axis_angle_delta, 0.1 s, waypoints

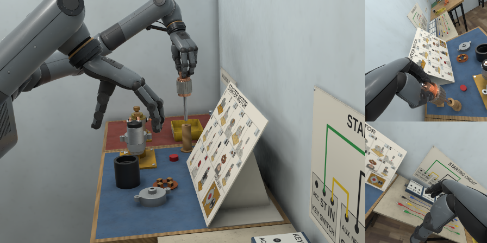R 503 -219 1186, 0 0 -100, 100 0 0, 96, tips 17 -13 122, 29 106 124, 6 107 125, -18 107 121. L 563 486 1129, 0 -2 -100, -57 82 -1, 18, tips 16 -29 123, 25 -64 125, 6 -64 125, -14 -43 57. Base. Camera 676 -1080 1461, -7 95 -31, 100 6 -5

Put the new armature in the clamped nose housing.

right position: -0.1 0.0 0.0; rotation: 0.64 -0.77 0.00 0.1
left position: -2.7 -1.1 2.9; rotation: 0.86 -0.49 0.17 0.1; gripper: 0.3; thumb: 0.7 -4.1 -2.1; index: -0.2 2.4 -0.9; middle: 0.0 2.1 -1.1; ring: 0.0 0.0 0.0
base: 0.0 0.0 0.0
